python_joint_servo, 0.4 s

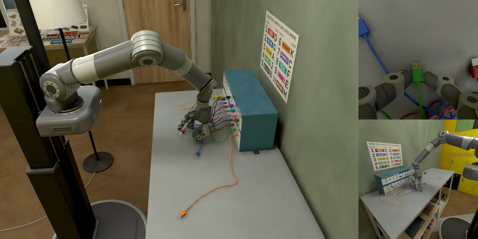R joints 16 65 40 90 150 -63 113, 594 118 34, -17 -3 -99, -59 80 8, 12, tips 0 -20 176, 30 99 175, 0 16 178, -30 99 174. Torso joints 890. Base. Camera 510 -1015 893, 0 83 -55, 100 -4 -5
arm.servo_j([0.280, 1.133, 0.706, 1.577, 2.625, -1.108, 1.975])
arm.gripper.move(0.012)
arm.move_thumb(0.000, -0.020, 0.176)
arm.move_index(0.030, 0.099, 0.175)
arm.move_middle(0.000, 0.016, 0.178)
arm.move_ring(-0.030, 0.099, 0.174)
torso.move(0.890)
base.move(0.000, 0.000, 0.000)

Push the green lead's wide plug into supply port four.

arm.servo_j([0.332, 1.118, 0.789, 1.596, 2.610, -1.182, 2.028])
arm.gripper.move(0.000)
arm.move_thumb(0.000, -0.012, 0.173)
arm.move_index(0.030, 0.095, 0.176)
arm.move_middle(0.000, 0.005, 0.174)
arm.move_ring(-0.030, 0.095, 0.176)
